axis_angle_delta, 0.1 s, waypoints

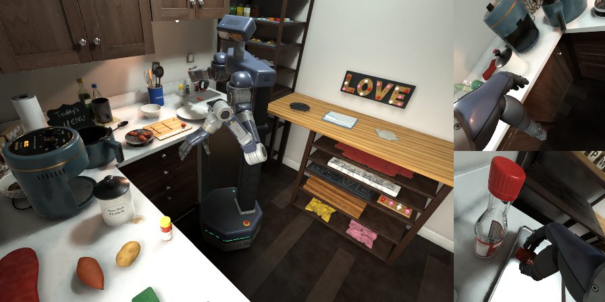R 83 -860 51, 3 -12 -99, -86 -51 3, 29, tips 15 21 124, 24 64 125, 6 67 125, -10 42 57, -22 41 52. L 332 411 211, 0 0 -100, -100 0 0, 96, tips 15 12 123, 21 -106 124, 4 -106 125, -13 -107 122, -28 -104 102. Base. Camera 438 1274 818, -23 -79 -56, -97 25 5

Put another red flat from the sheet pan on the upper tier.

right position: 0.1 0.2 2.9; rotation: 0.03 1.00 0.06 0.1; gripper: 1.5; thumb: 0.0 1.0 -0.2; index: -0.1 -0.4 -0.1; middle: 0.0 -0.4 -0.1; ring: 0.0 -0.1 0.1; little: 0.0 0.0 0.0
left position: 0.0 0.1 0.0; rotation: -0.80 -0.57 -0.20 0.1
base: 0.0 0.0 0.0
